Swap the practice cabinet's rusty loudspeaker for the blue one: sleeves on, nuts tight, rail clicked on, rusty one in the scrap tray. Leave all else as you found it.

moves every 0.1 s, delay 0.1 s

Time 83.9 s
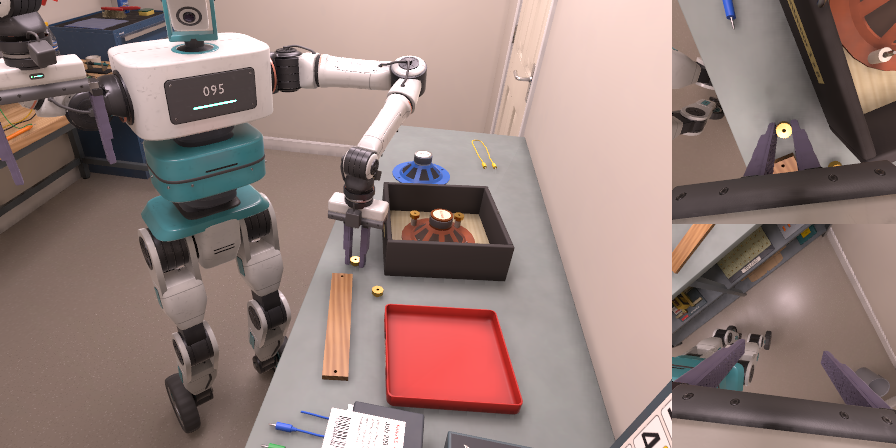C534 R391593423500600500418500443128e321545444 L515679474500600501594500467024e546584536

L500500500
hold
hold
hold
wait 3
L500486500
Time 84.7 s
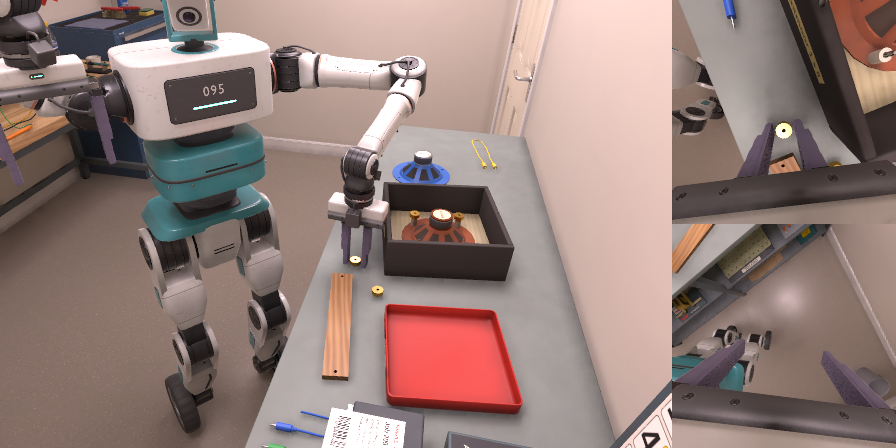C534 R391593423500600500418500443128e321545444 L515679474500600501594500467034e546584536

L500471500500501500500
L500455500500507500500
L502446501500514500500
L512446507500522500500
L525454514500528500500e502482528
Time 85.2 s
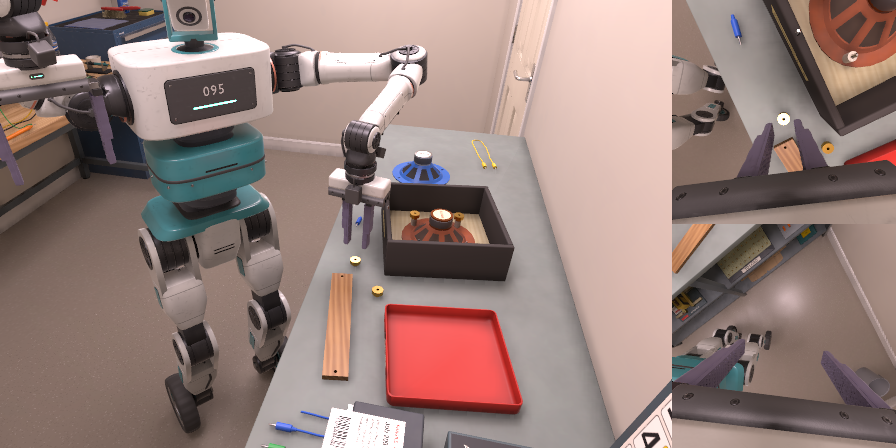C534 R391593423500600500418500443128e321545444 L516658474500600500588500453034e547575543

L540472521501531500500
L550489525501532500500
L555498528501532500500
L556501529500532499500
L555501529500532499500
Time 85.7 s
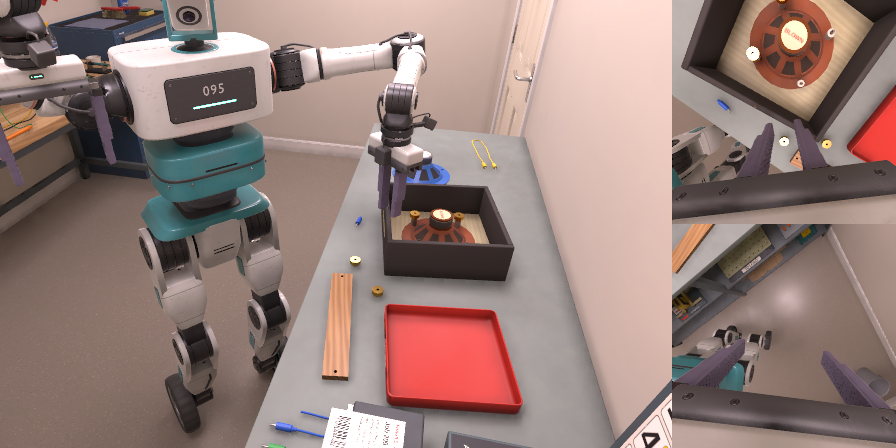C534 R391593423500600500418500443128e321545444 L541647487500600500548500412034e547577564

L555500528501532499500
L555500527501532499500e497503519
L555501528500531499500e497502516
L554501528500529499500e498503511
L550504526501525499500e499503505
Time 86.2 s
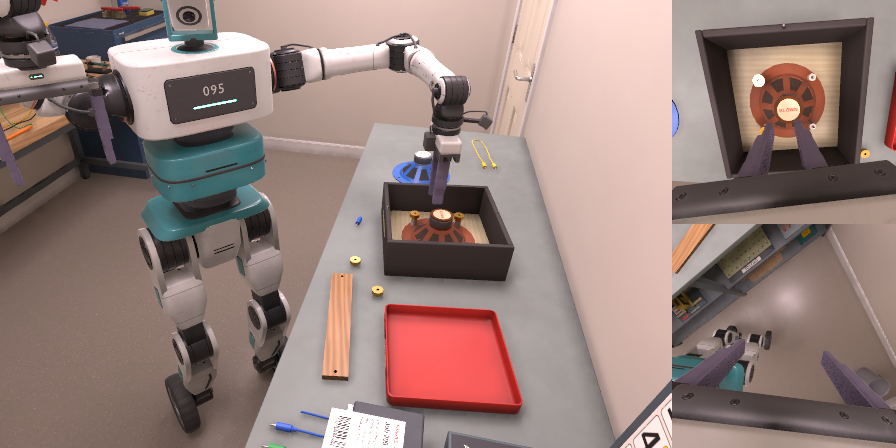C534 R391593423500600500418500443128e321545444 L570648503500600499492499400034e546579574

L538509519500516499500
L523513511500507499500
L510510505
hold
hold
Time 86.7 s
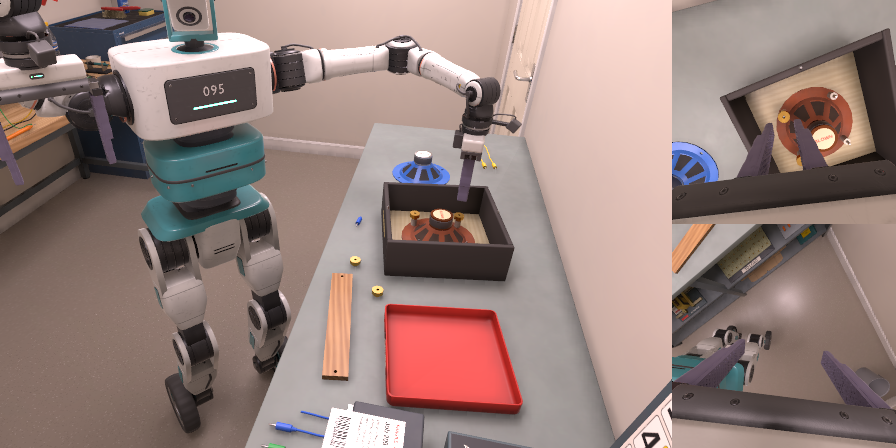C534 R391592423500600500418500443128e321545444 L585652510500600500472500404034e546581575

hold
L500514499500509500500
L501529499500518500500
L501535500500522500500
L500532500500522500500
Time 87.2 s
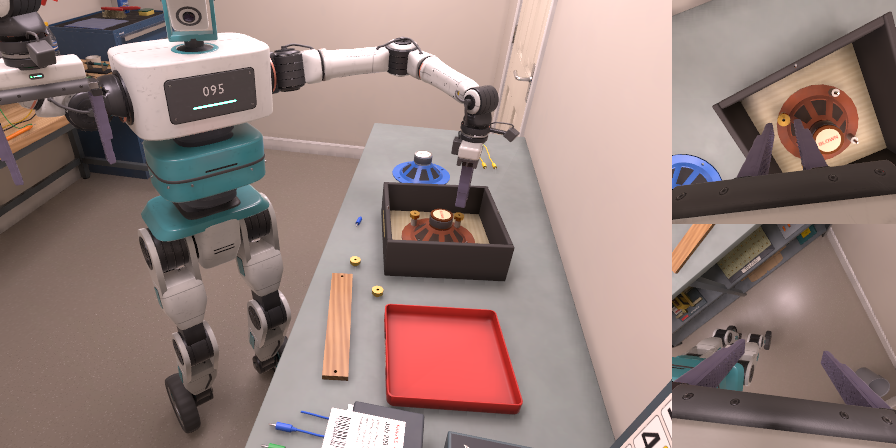C534 R391593423500600500418500443128e321545444 L585660510500600500456500410034e546583574

L500522500500514500500
L500512500500505499500
L500506500
L500503500500500500479
hold
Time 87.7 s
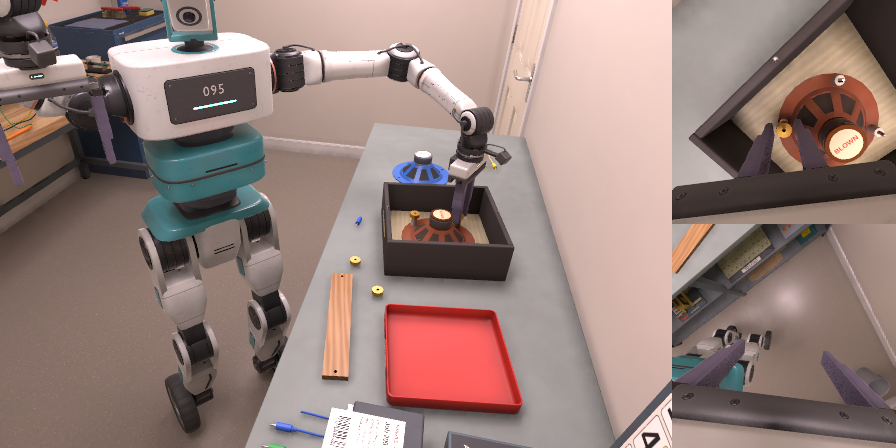C534 R391593423500600500418500443128e321545444 L585669510500600500441500419034e547585573

L500501500
hold
hold
hold
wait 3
L500500500500488500500
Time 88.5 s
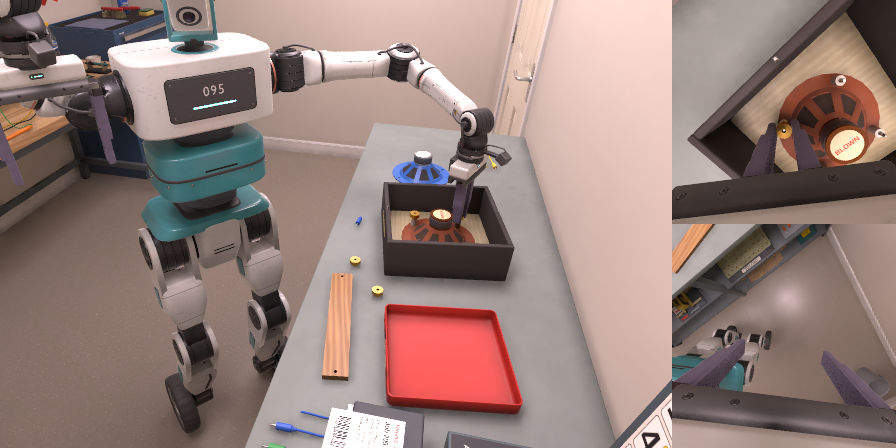C534 R391593423500600500418500443128e321545444 L585669510500600500441500419025e547585573

L500500500500475500500
L500500500500459500500e499497500
L500500500500447500500
L499500500500441500500
L499500500500440500500
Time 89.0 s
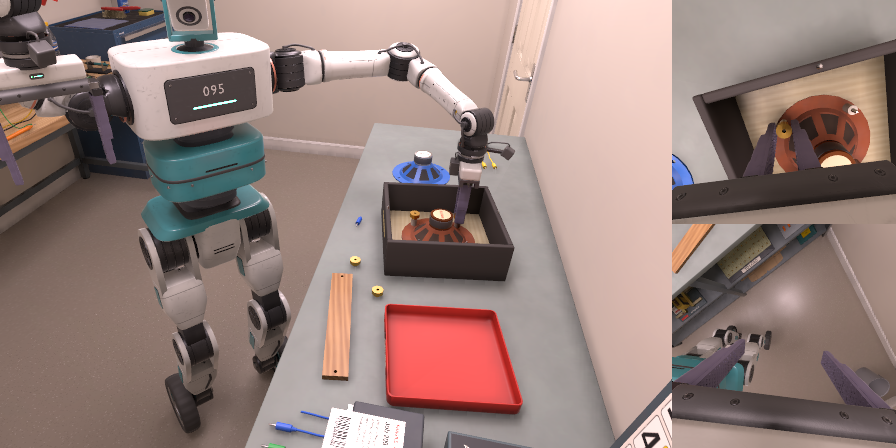C534 R391593423500600500418500443128e321545444 L585669510500600500517500401025e547584572

L499500500500441500500
L499500500500441500500e499497500
L500500500500440500500
L500500499500440500500
L500500499500441500500
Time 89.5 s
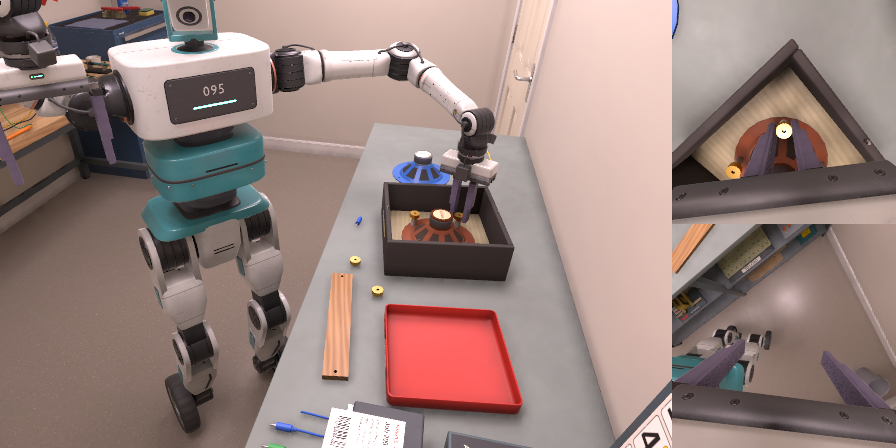C534 R391593423500600500418500443128e321545444 L585669510500600501592500462025e547584572

L500500499500441500500
L500500499500440500500e499496500
L500500499500440500500
L500500499500440500500
L500500499500441500500
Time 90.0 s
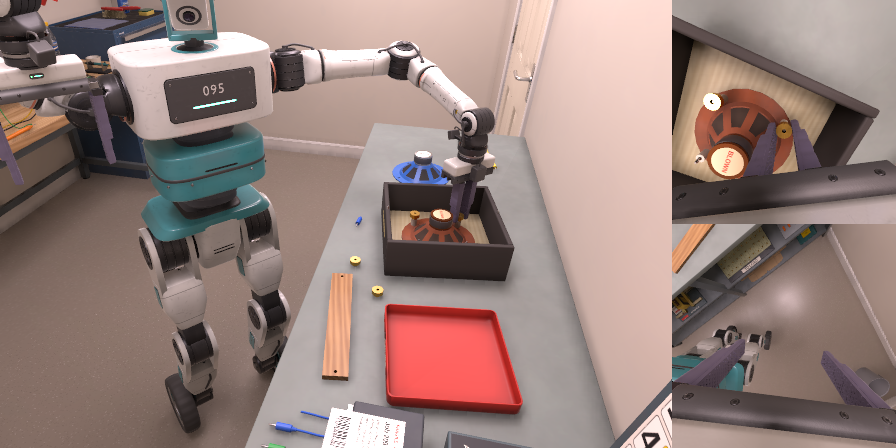C534 R391593423500600500418500443128e321545444 L585669510499600500567500574025e547584572

L500500499500441500500
L500500499500440500500
L501500500500440500500e499496500
L501500500500440500500
L501500500500440500500
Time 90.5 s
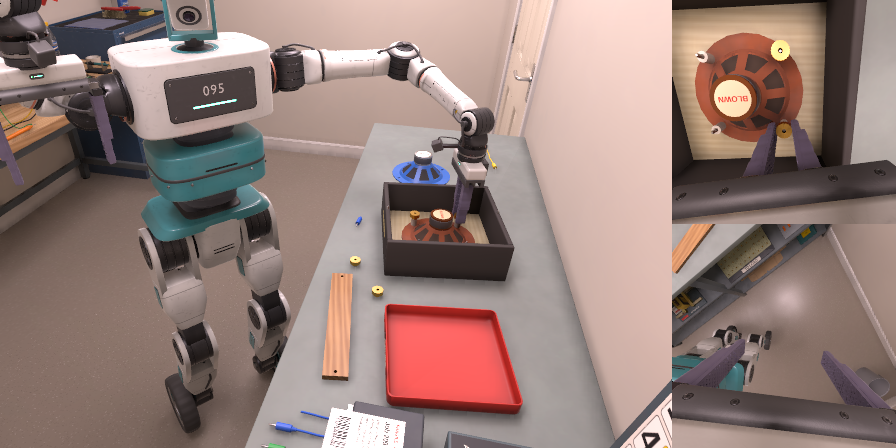C534 R391593423500600500418500443128e321545444 L584669510500600500462500593025e547583572

L501500500500441500500
L500500500500441500500
L500500500500442500500
L500500500500453500500
L500500500500468500510
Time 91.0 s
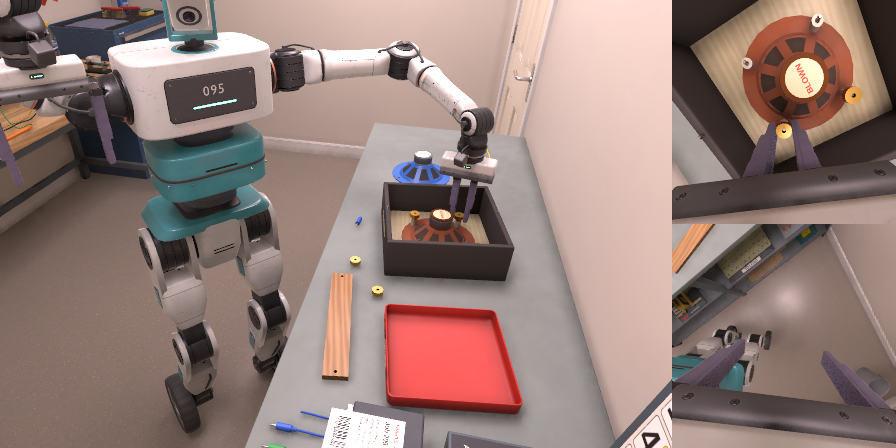C534 R391593423500600500418500443128e321545444 L585669510500600500402500521025e547584573

hold
L500500500500503500500
L500500500500528500500e500498499
L500500500500549500500
L500500500500558500500
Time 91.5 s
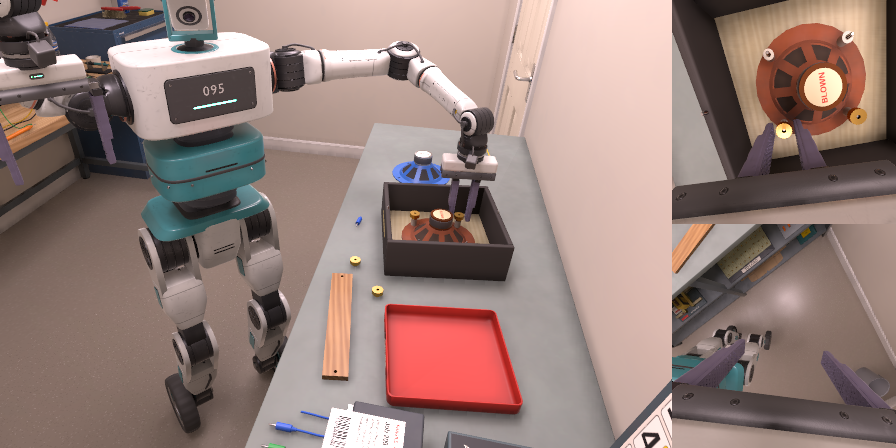C534 R391592423500600500418500443128e321545444 L585669510500600500404500529035e547583572

L500501501500560500500
L500500500500560500500e499497500
L500500500500559500500
L500499499500559499500
L500500500500560499500
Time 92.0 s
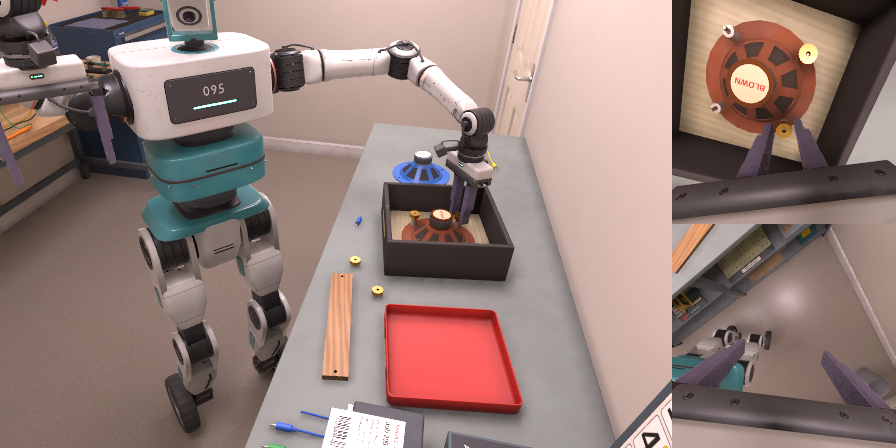C534 R391593423500600500418500443128e321545444 L585669510500600500484500599035e547583572

L500500501500560500500
L500500501500559500500
L500500500500559500500e500499499
L500501500500560500500
L500500499500560500500
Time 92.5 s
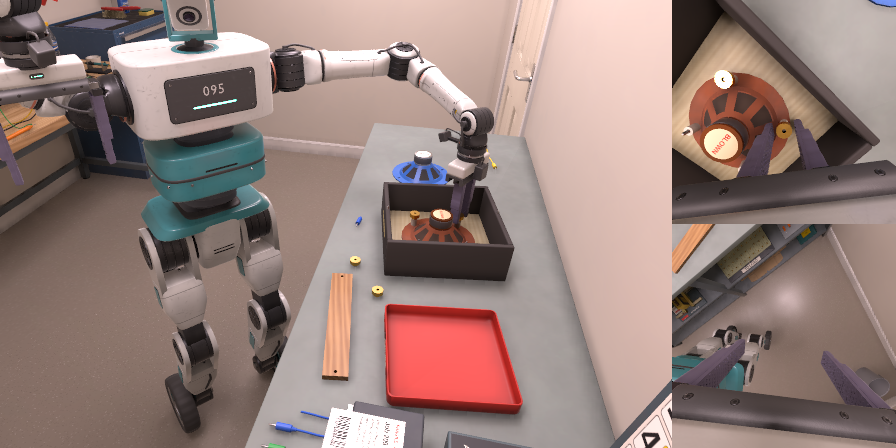C534 R391592423500600500418500443128e321545444 L585669510500600500582500557035e547584573

L500500500500559500500
L500500500500559500500
L501500500500560500500e500498498
L500500500500560500500
L500499500500559500500
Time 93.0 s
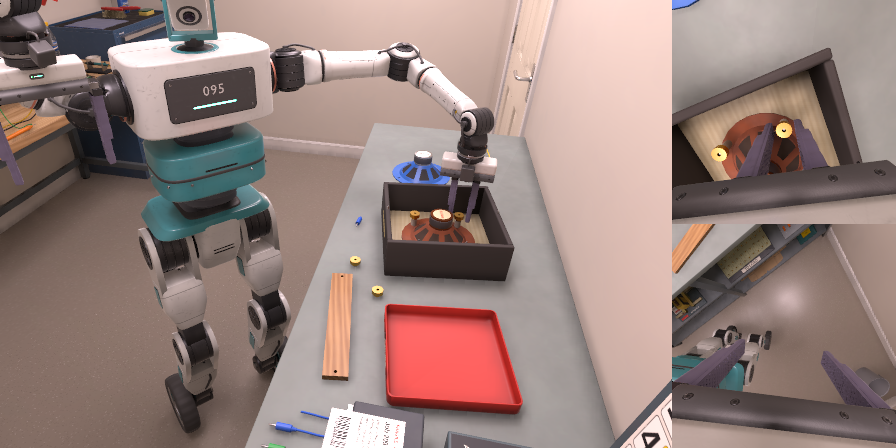C534 R391592423500600500418500443128e321545444 L585669510500600500581500441035e547584572

L500500501501559500500
L500500500500560500500
L500501500500560500500
L500500500500558500500e499497499
L500500500500552500500
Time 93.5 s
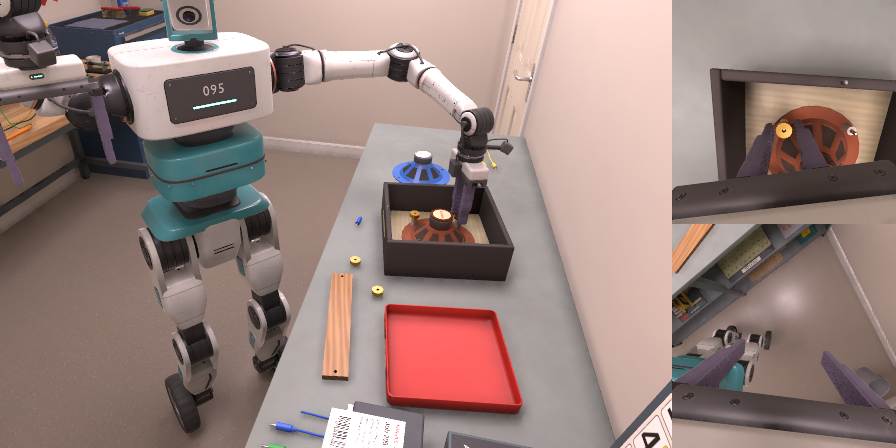C534 R391593423500600500418500443128e321545444 L585669510500600500483500401035e547584573

L500500499500543500479
L500500500500528500500
L500499500500514500500
L500500501
hold
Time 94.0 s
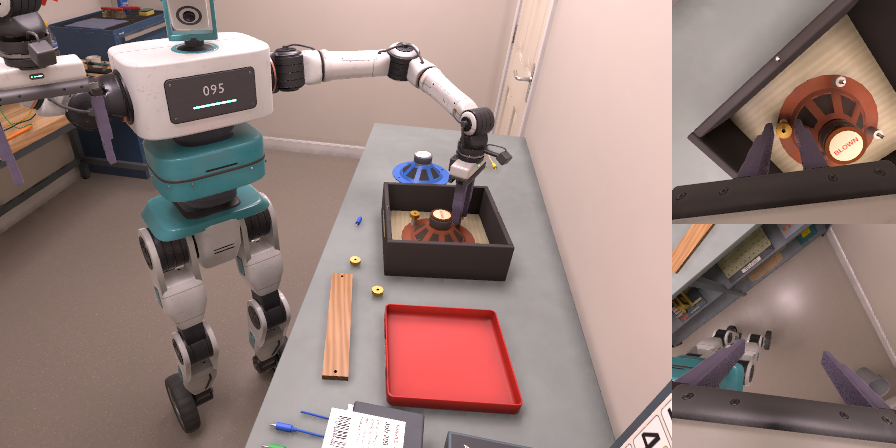C534 R391593423500600500418500443128e321545444 L585669510500600500441500419025e547584573

hold
L500501500500500500500
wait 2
L500501500500488500500
L500501500500475500500
L500501500500460500500
L500500500500447500500
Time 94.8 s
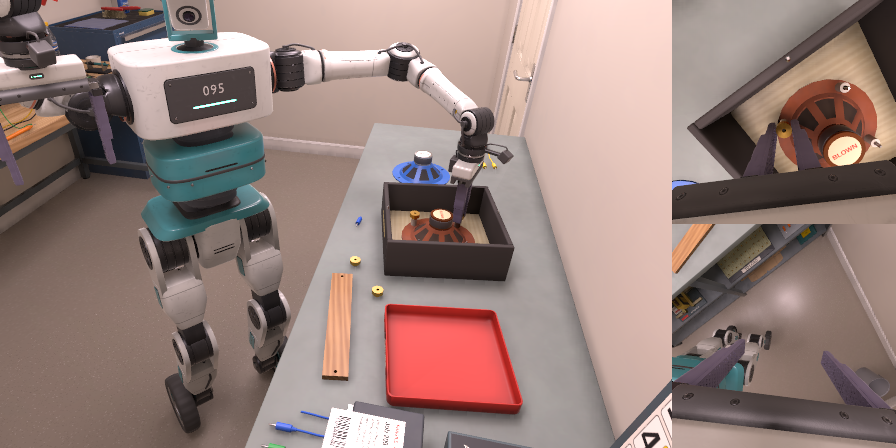C534 R391593423500600500418500443128e321545444 L585669510500600500463500407025e547585573

L500500500500441500500
L500500500500440500500e500497498
L500500500500440500500
L500500500500441500500
L500500500500441500500
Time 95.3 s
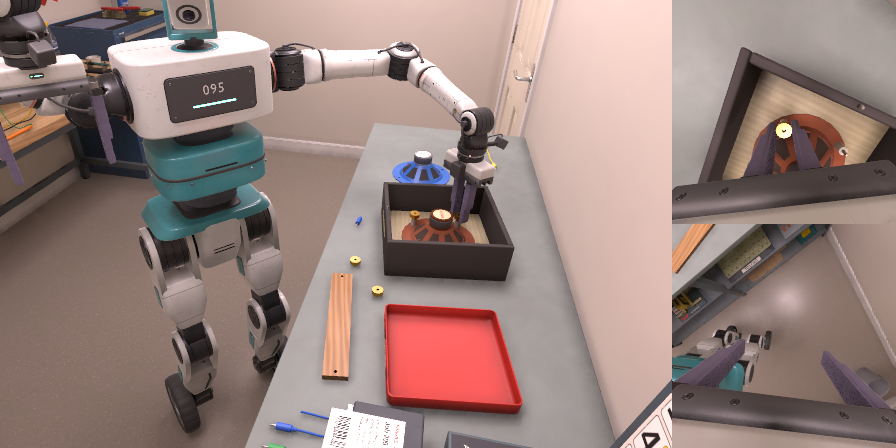C534 R391593423500600500418500443128e321545444 L585669510500600500566500425025e547584573

L500500500500440500500
Re500500501 L500500500500440500500e500497499
L500500500500440500500
L500500500500441500500
L500500500500441500500
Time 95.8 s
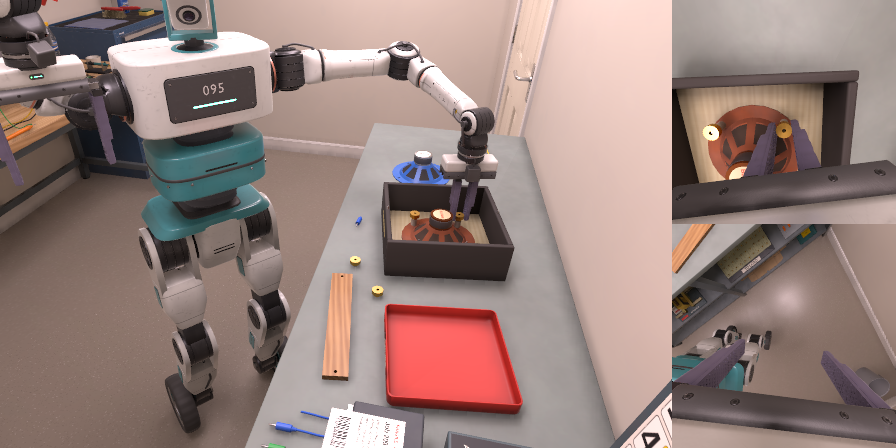C534 R391593423500600500418500443128e321545444 L585669510500600500596500527025e547584572

L500500500500440500500
L500500500500440500500e499497500
L500500500500440500500
L500500500500441500500
L500500500500441500500
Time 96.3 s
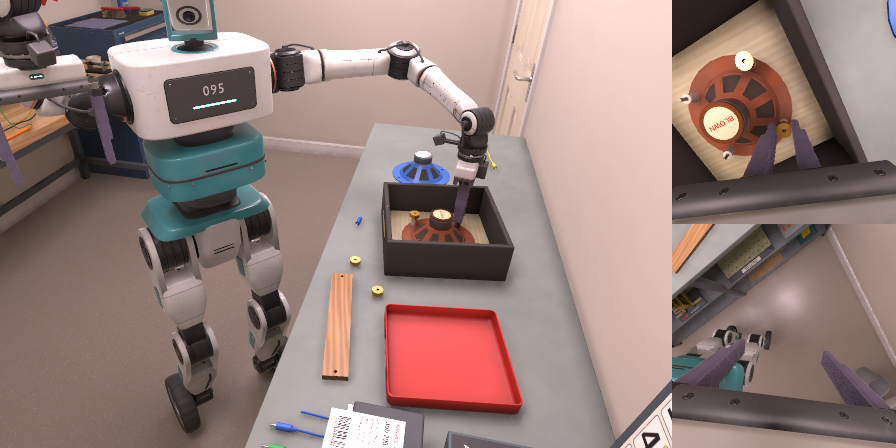C534 R391593423500600500418500443128e321545444 L585669510500600500507500600025e547583572

L500500500500440500500
L500500500500440500500e499498501
L500500500500440500500
L500500500500440500500
L500500500500443500500
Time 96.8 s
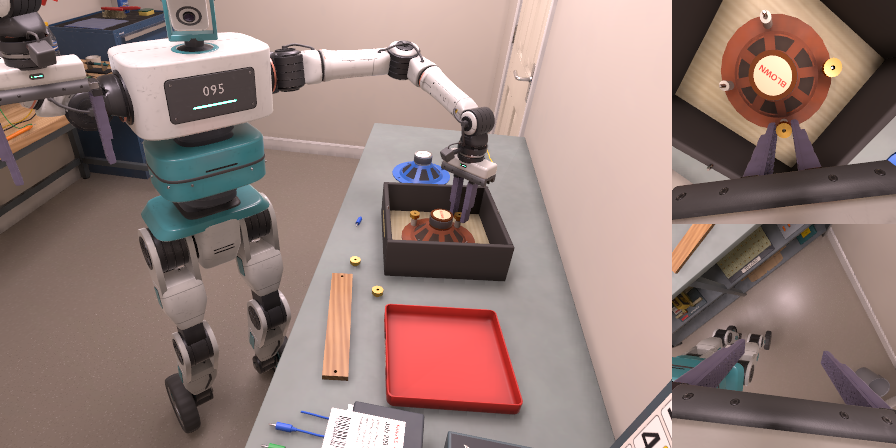C534 R391593423500600500418500443128e321545444 L585669510500600500413500549025e547583572

L500500500500454500500
L500500500500468500510e499497501
hold
L500500500500503500500
L500500500500528500500
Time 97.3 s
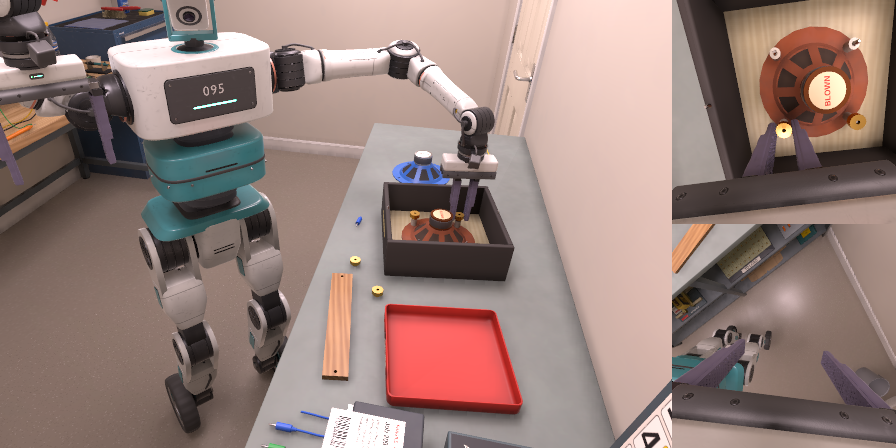C534 R391593423500600500418500443128e321545444 L585669510500600500400500505035e547583572

L500500500500549500500
L500500500500558500500
L500501500500559499500
L500500500500560499500e500499500
L500500500500560500500
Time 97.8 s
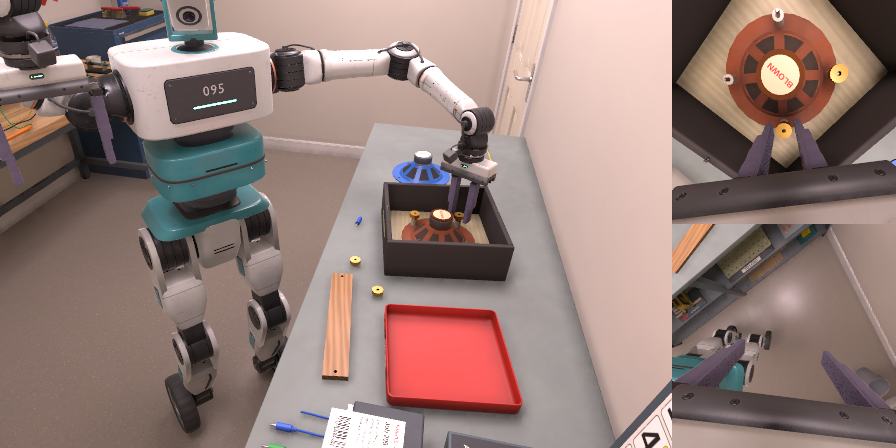C534 R391592423500600500418500443128e321545444 L585669510500600500453500588035e547584573

L500500499500559500500
L500500500500559500500
L500500500500560500500e499497500
L501500500500560500500
L500500500500560500500
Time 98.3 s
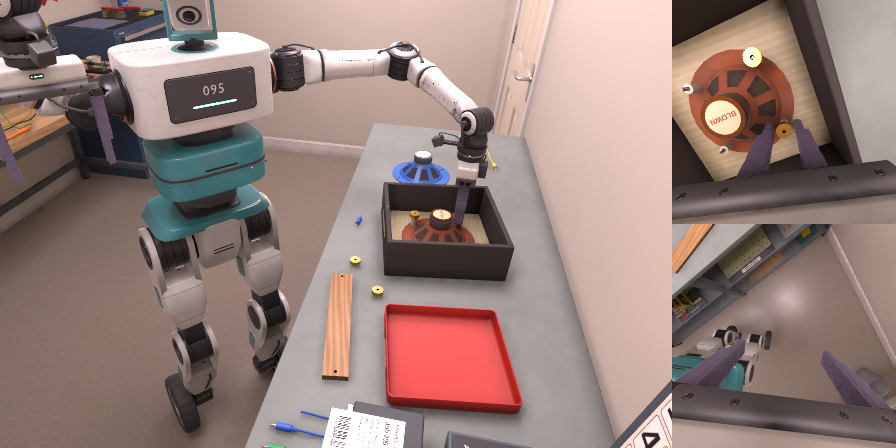C534 R391593423500600500418500443128e321545444 L585669510500600500559500581035e547583572

L500500501500559500500
L500500500500559500500
L500500500500560500500
L500500500500560500500
L500500500500559500500e500498498
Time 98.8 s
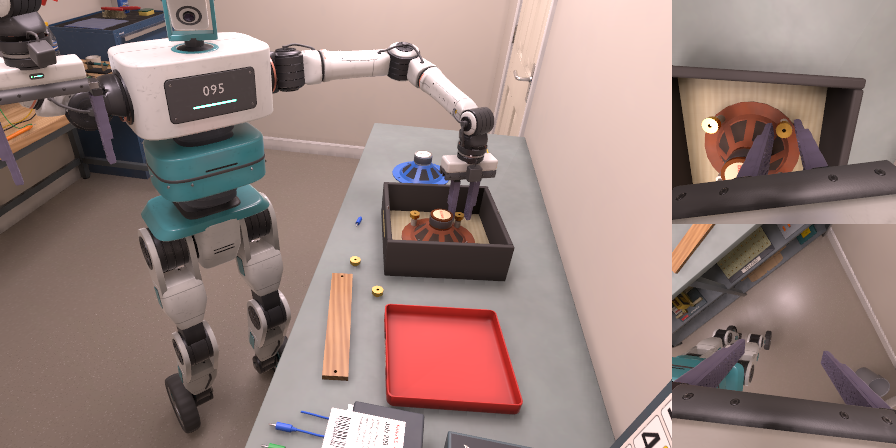C534 R391593423500600500418500443128e321545444 L585669510500600500598500482035e546584573

L500500500500559500500
L500500499500560500500
L500500501501560500500
L500500500500559500500
L500500500500559500500
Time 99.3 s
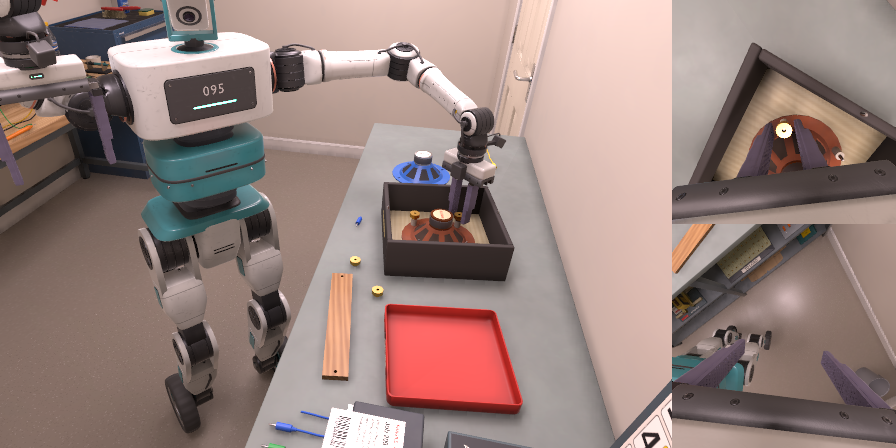C534 R391593423500600500418500443128e321545444 L585669510500600500537500407035e547585573

L500500500500558500500e499498500
L500500500500552500500
L500500500500543500479
L500500500500528500500
L500500500500514500500
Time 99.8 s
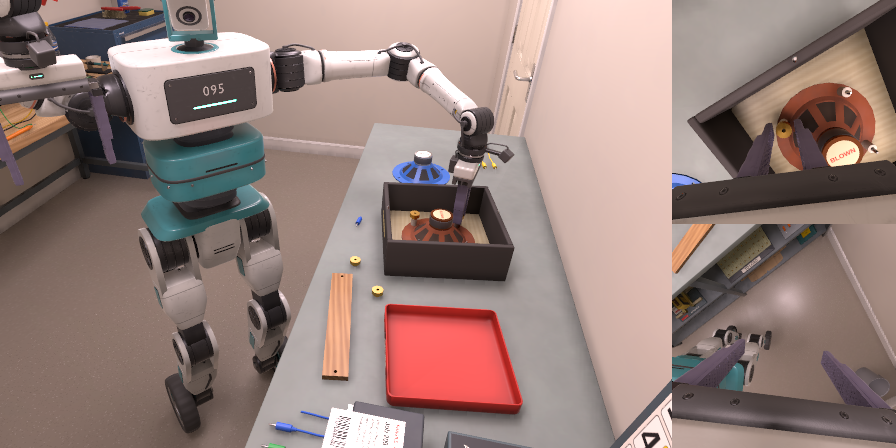C534 R391593423500600500418500443128e321545444 L585669510500600500447500415035e546585573

hold
L500500500500501500500
hold
hold
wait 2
L500500500500488500500
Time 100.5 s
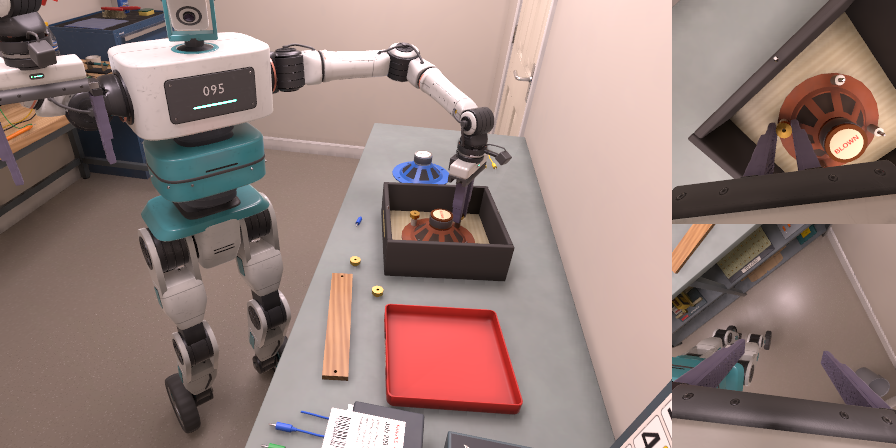C534 R391593423500600500418500443128e321545444 L585669510500600500441500419024e546585573

L500500500500475500500
L500500500500460500500
L500500500500447500500e499497500
L500500500500441500500
L500500500500440500500
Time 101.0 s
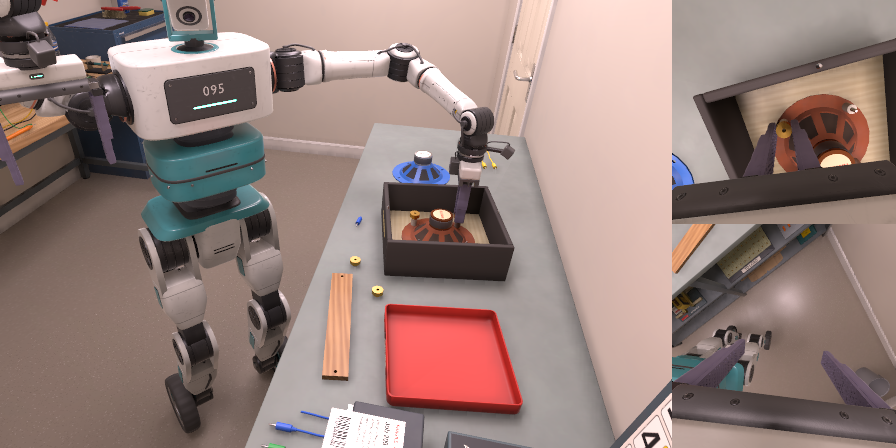C534 R391593423500600500418500443128e321545444 L585669510500600500516500401024e547584573

L500500500500441500500
L500500500500441500500
L500500500500440500500e500498498
L500500500500440500500
L500500500500440500500
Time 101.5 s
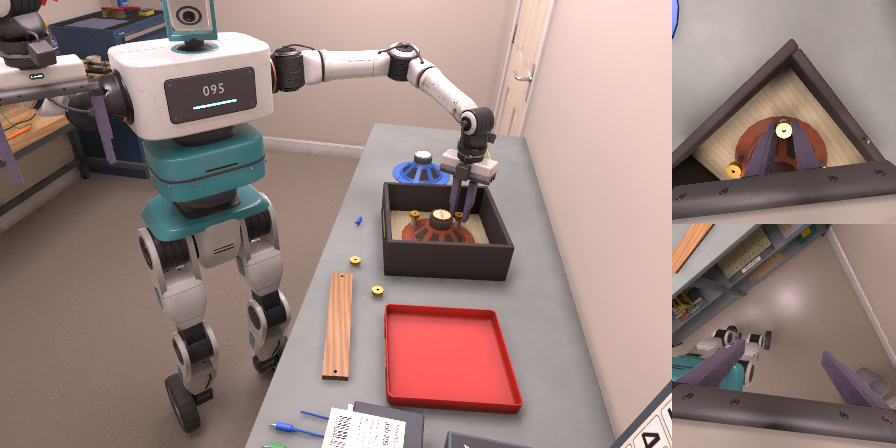C534 R391593423500600500418500443128e321545444 L585669510500600500592500461024e547584572

L500500500500440500500
L500500500500441500500e499498501
L500500500500441500500
L500500500500440500500
L500500500500440500500
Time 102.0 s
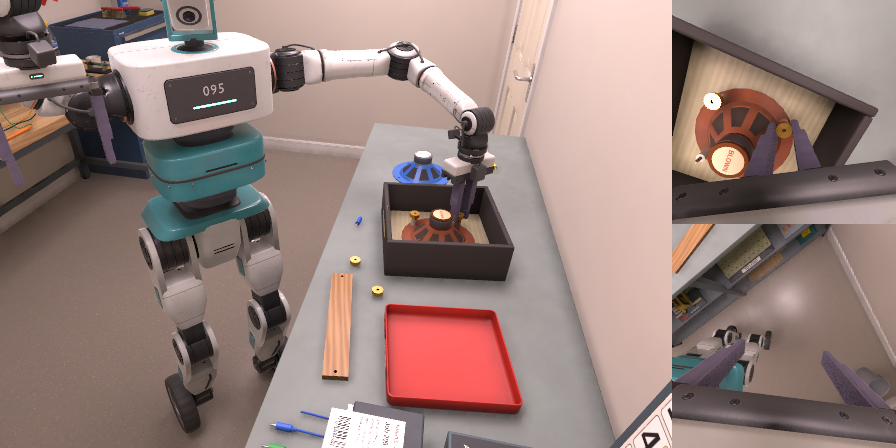C534 R391593423500600500418500443128e321545444 L585669510500600500575500566024e547584572

L500500500500441500500e499496500
L500500500500441500500
L500500500500440500500
L500500500500440500500
L500500500500440500500
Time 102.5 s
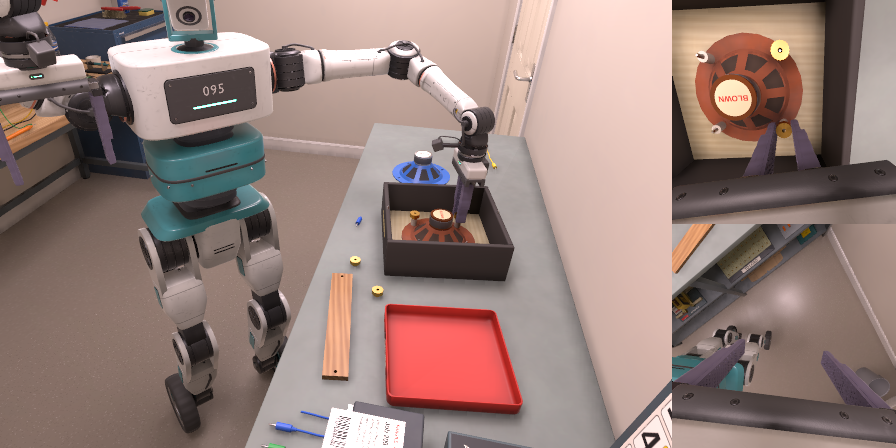C534 R391593423500600500418500443128e321545444 L585669510500600500473500596024e547583572

L500500500500440500500
L500500500500441500500
L500500500500443500500e500498499
L500500500500453500500
L500500500500468500510
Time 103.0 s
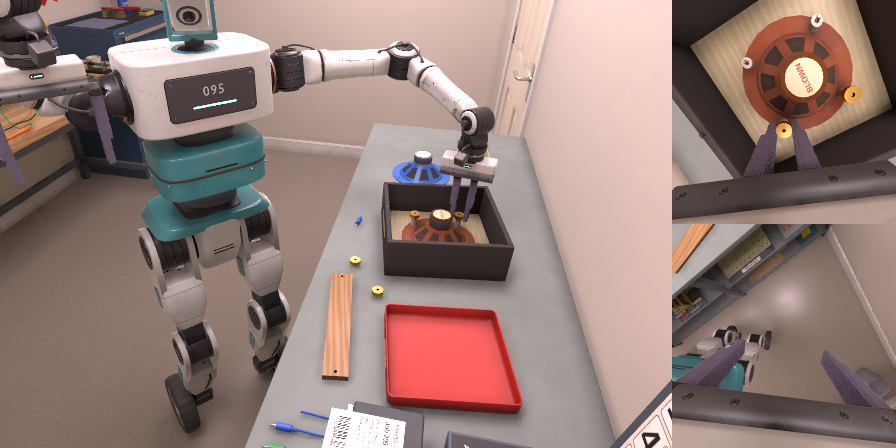C534 R391593423500600500418500443128e321545444 L585669510500600500401500515024e547583572

hold
L500500500500503500500
L500500500500528500500
L500500500500549500500
L500500500500558500500e500499499
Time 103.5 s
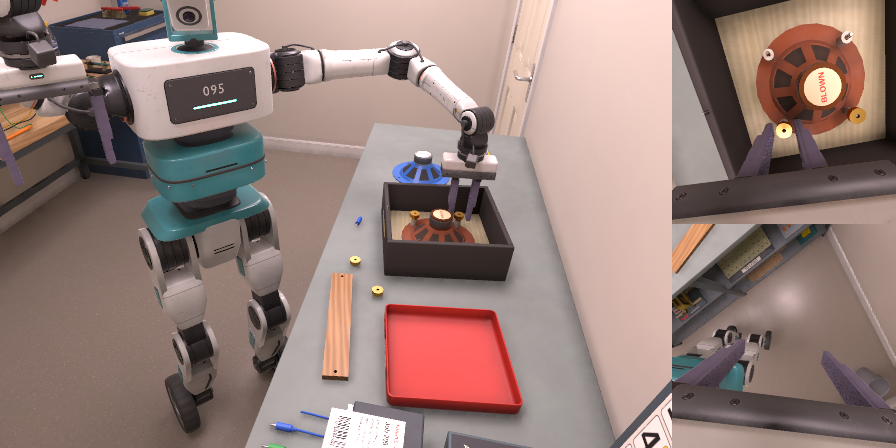C534 R391593423500600500418500443128e321545444 L585669510500600500405500530034e547584573

L500500499500559500500
L500500499500559499500
L500500501500560500500
L500500500500560500500e499498501
L500500500500559500500
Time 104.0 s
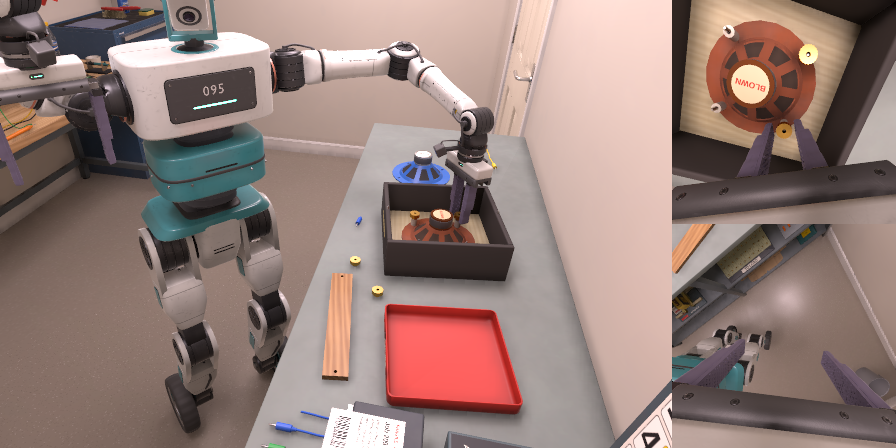C534 R391593423500600500418500443128e321545444 L585669510500600500485500599034e547583572

L500500499500559500500
L500500500500560500500
L500500500500560500500
L500500501500559500500
L500500500500559500500e500499499
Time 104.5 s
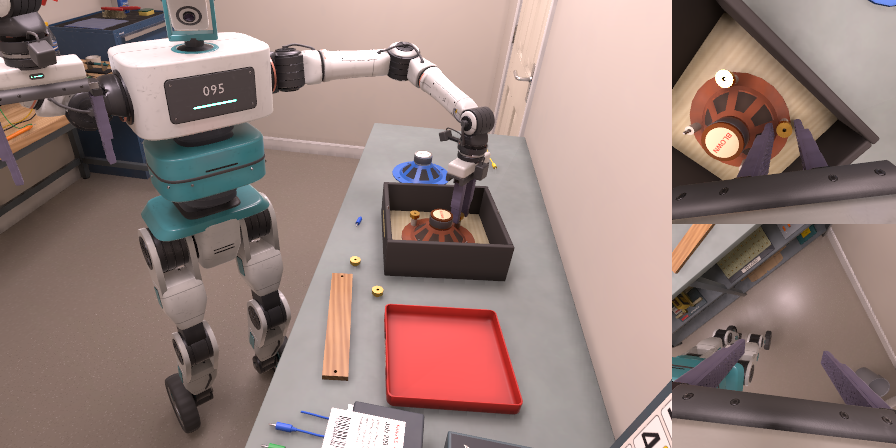C534 R391593423500600500418500443128e321545444 L585669510500600500588500547034e547584573

L500500500500560500500
L500500500500560500500
L500500501500559500500
L501500500500559500500e500498498
L500500500500560500500
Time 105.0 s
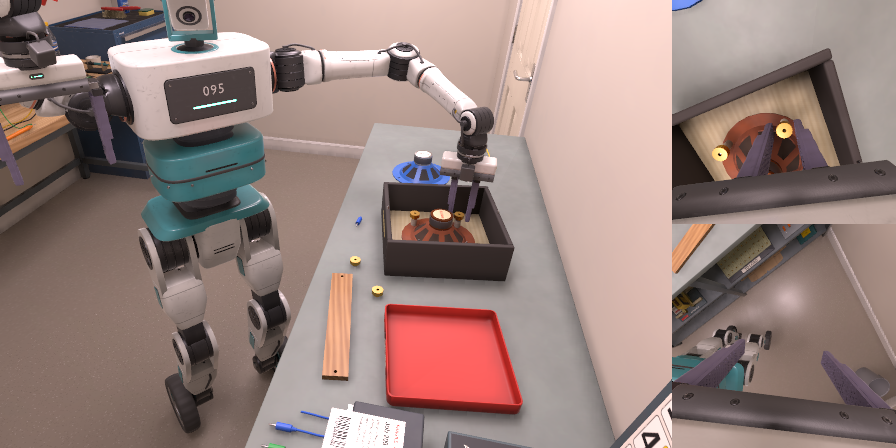C534 R391593423500600500418500443128e321545444 L585669510500600500587500451034e547584573

L500499499500560500500
L500500500501559500500
L501501500500559500500
L500500500500559500500
L500500501500552500500e499497500
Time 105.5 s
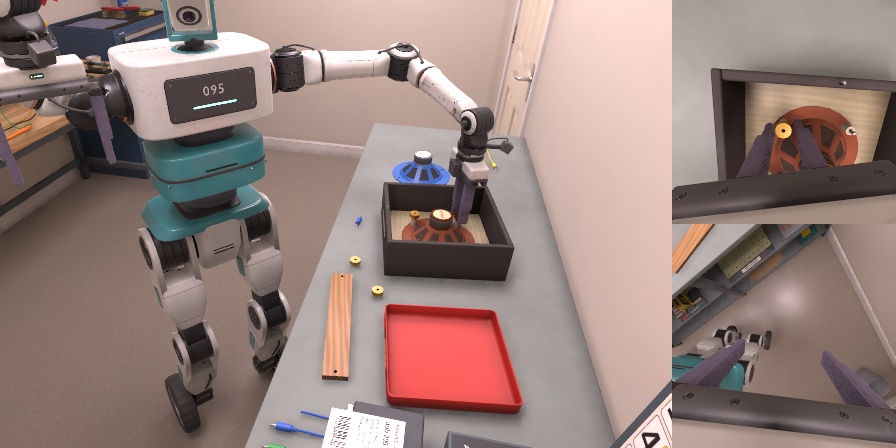C534 R391593423500600500418500443128e321545444 L585669510500600500483500401034e546585573

L500500500500543500479
L500500499500528500500
L500500500501514500500
L500500500
L500500500500501500500
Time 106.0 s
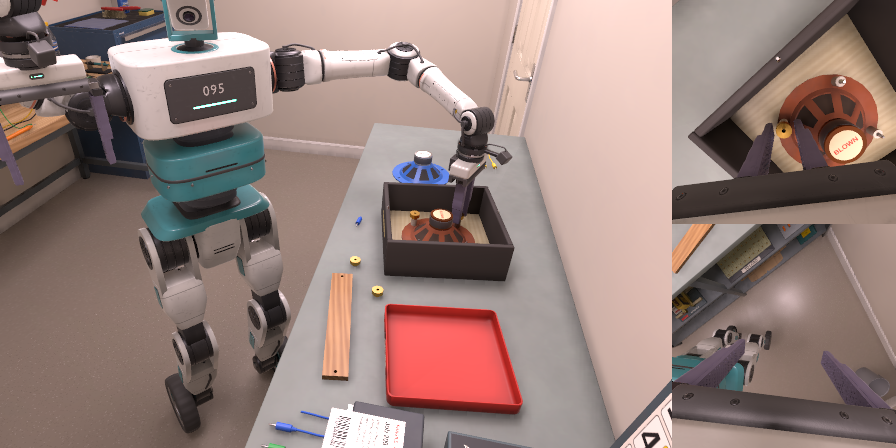C534 R391593423500600500418500443128e321545444 L585669510500600500441500419024e547584572

hold
hold
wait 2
L500500500500488500500
L500500500500474500500
L500500500500459500500
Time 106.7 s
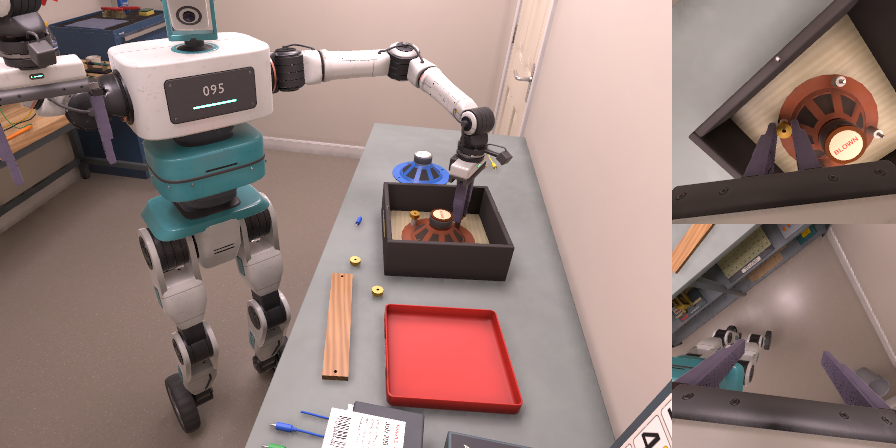C534 R391593423500600500418500443128e321545444 L585669510500600500457500410024e547584573

L500500500500448500500
L500500500500442500500
L500500500500440500500e499497500
L500500500500440500500
L500500500500441500500
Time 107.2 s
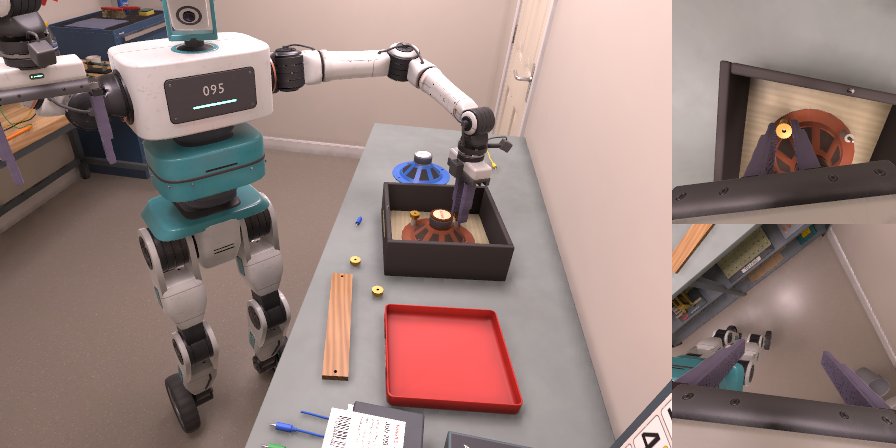C534 R391593423500600500418500443128e321545444 L585669510500600500548500412024e547584572

L500500500500441500500
L500500500500440500500
L500500500500440500500
L500500499500440500500e500497499
Re500503498 L500500499500441500500
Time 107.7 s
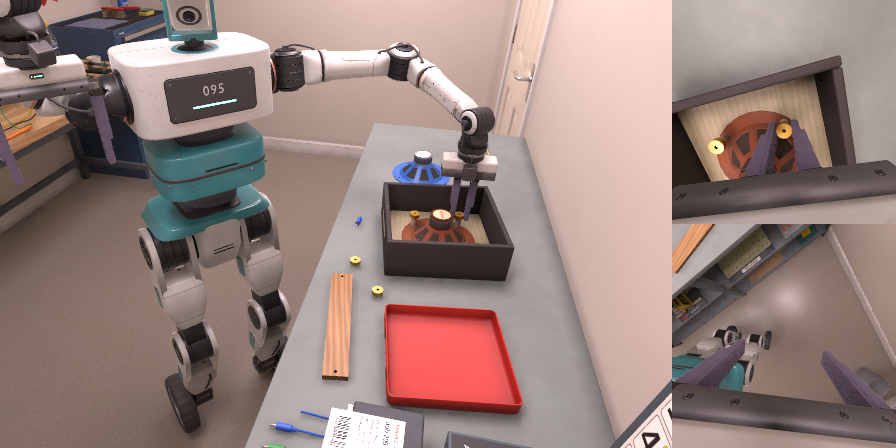C534 R391592423500600500418500443128e321544444 L585669510500600500599500516024e547584573

L500500499500441500500e500499499
L500500500500440500500
L500500500500440500500
L500500500500440500500
L500500499500441500500e500497499
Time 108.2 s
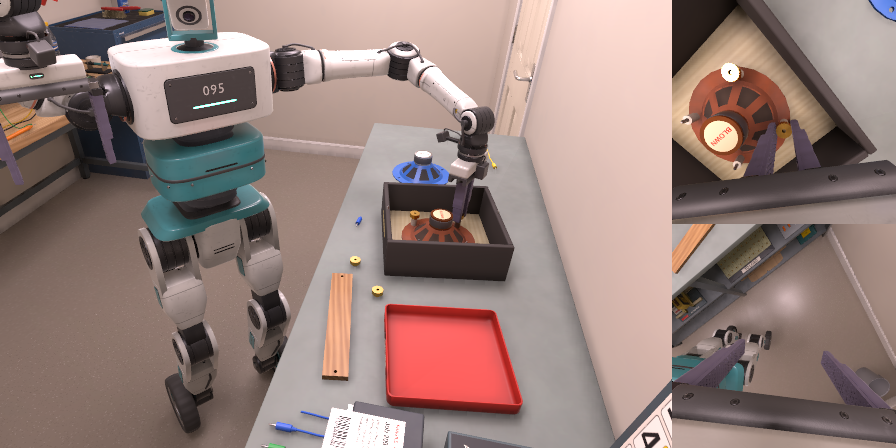C534 R391592423500600500418500443128e321545444 L585669510500600500539500592024e546584573

L500500500500441500500
L500500500500440500500
L500500500500440500500
L500500500500440500500
L500500500500440500500e499497499
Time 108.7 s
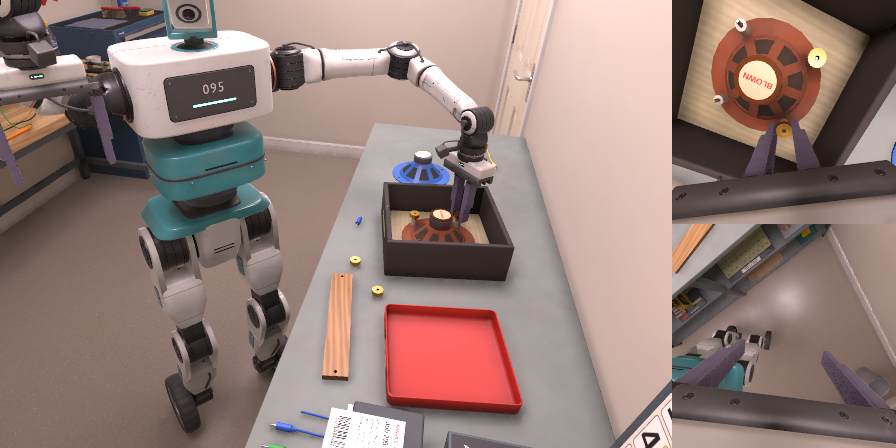C534 R391593423500600500418500443128e321545444 L585669510500600500434500575024e547584573

L500500500500443500500
L500500500500454500500
L500500500500468500510
hold
L500500500500503500500
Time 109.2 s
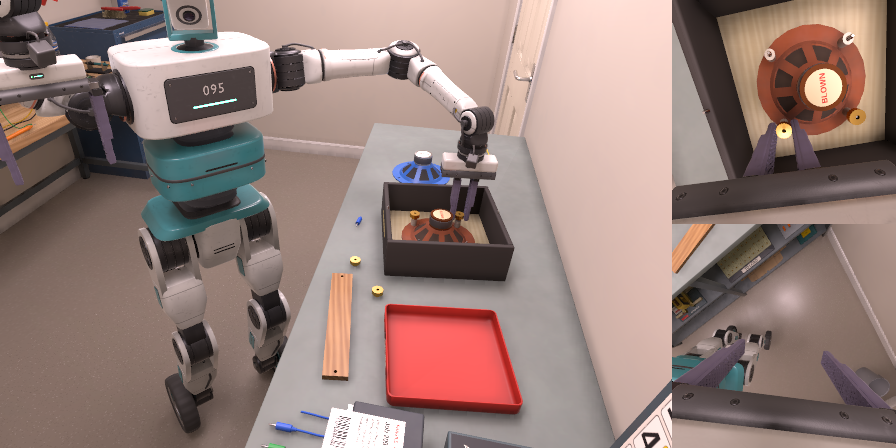C534 R391592423500600500418500443128e321545444 L585668510500600500400500502024e547583572

L500500500500528500500
L500500500500549500500
L500500500500558500500e499497500
L500500500500559500500
L500499499500560500500
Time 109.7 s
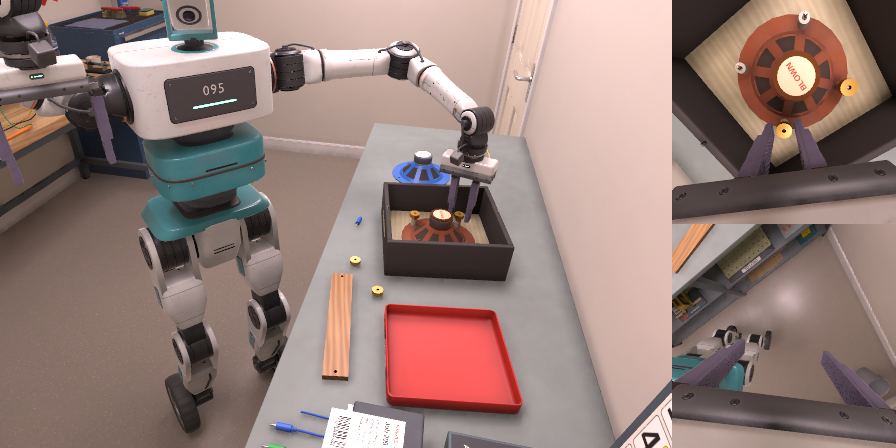C534 R391593423500600500418500443128e321545444 L585669510500600500426500568034e547583572

L500500500500560500500
L500500500500559500500
L500500501500559500500
L500500500500560500500
L500500500500560500500e499498501
